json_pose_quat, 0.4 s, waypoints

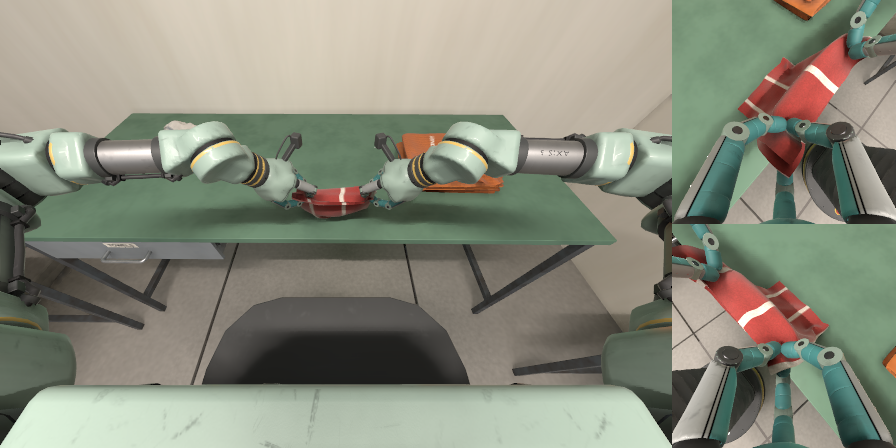R 495 -82 974, 42 48 -77, 41 -86 -32, 3, tips 0 -12 144, 7 1 142, -10 4 144. L 496 72 974, 42 -49 -77, -40 -86 32, 4, tips 0 11 143, 9 0 142, -9 -4 143. Base. Head 0 52. Camera 101 0 1362, 61 0 -79, 0 -100 0
{"right": {"position": [0.495, -0.082, 0.974], "rotation": [0.216, -0.927, -0.157, -0.264], "gripper": 0.003, "thumb": [0.000, -0.012, 0.144], "index": [0.007, 0.001, 0.142], "middle": [-0.010, 0.004, 0.144]}, "left": {"position": [0.496, 0.072, 0.974], "rotation": [0.218, 0.927, -0.157, 0.263], "gripper": 0.004, "thumb": [0.000, 0.011, 0.143], "index": [0.009, 0.000, 0.142], "middle": [-0.009, -0.004, 0.143]}, "base": [0.000, 0.000, 0.000], "head": [0.000, 0.909]}

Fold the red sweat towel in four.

{"right": {"position": [0.505, -0.082, 1.034], "rotation": [0.198, -0.938, -0.142, -0.247], "gripper": 0.030, "thumb": [0.000, 0.015, 0.125], "index": [-0.023, -0.014, 0.114], "middle": [0.024, -0.014, 0.113]}, "left": {"position": [0.506, 0.072, 1.034], "rotation": [0.198, 0.937, -0.143, 0.248], "gripper": 0.027, "thumb": [0.000, -0.011, 0.127], "index": [-0.022, 0.013, 0.115], "middle": [0.023, 0.012, 0.115]}, "head": [-0.003, 0.908]}
